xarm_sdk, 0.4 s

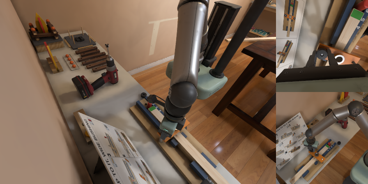R 487 254 92, 0 0 -100, -91 -42 0, 32. Base. Camera 767 381 588, -46 -52 -71, -80 60 8
arm.set_servo_cartesian([487.5, 254.4, 92.1, -180.0, 0.3, -65.3])
arm.set_gripper_position(249)
base.move(0.0, 0.0, 0.0)

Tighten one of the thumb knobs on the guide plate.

arm.set_servo_cartesian([487.5, 254.5, 92.1, -180.1, 0.1, -113.6])
arm.set_gripper_position(177)
base.move(0.0, 0.2, 0.0)
